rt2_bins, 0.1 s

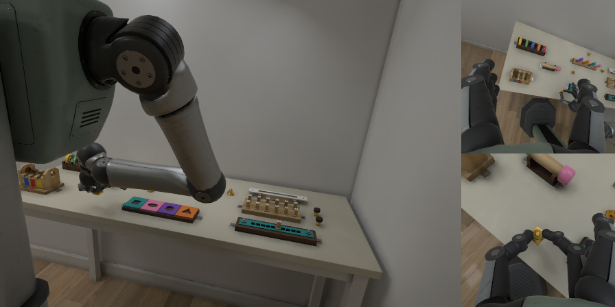R 407 87 74, 58 32 -75, 59 -80 11, 11, tips 0 -16 145, 23 86 141, 0 13 146, -23 86 141. L 432 383 439, 61 -18 -77, 2 -97 25, 126, tips 0 76 145, 23 -74 147, 0 -74 147, -23 -74 147. Base. Camera -411 -427 520, 95 6 -30, 9 -99 9

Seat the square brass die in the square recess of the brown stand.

0 128 110 128 128 128 131 255 128 128 128 128 126 129 128 128 128 128 127 129 128 128 128 128 128 128 0 128 128 128 128 128 128 128 128 128 128 128 128 128 128 128
